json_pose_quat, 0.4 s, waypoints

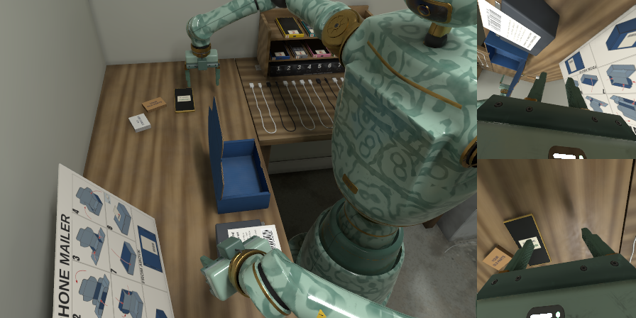R 344 -636 61, -1 0 -100, -96 27 1, 94. L 566 106 182, 15 -69 -70, 98 22 0, 38. Base. Camera 668 406 766, -29 -63 -71, -92 39 3
{"right": {"position": [0.344, -0.636, 0.061], "rotation": [0.004, 0.605, -0.796, -0.001], "gripper": 0.094}, "left": {"position": [0.566, 0.106, 0.182], "rotation": [0.300, 0.576, 0.721, -0.242], "gripper": 0.038}, "base": [0.000, 0.000, 0.000]}

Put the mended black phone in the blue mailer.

{"right": {"position": [0.344, -0.635, 0.061], "rotation": [0.007, 0.605, -0.796, 0.003]}, "left": {"position": [0.565, 0.107, 0.182]}, "base": [0.042, -0.005, 0.024]}
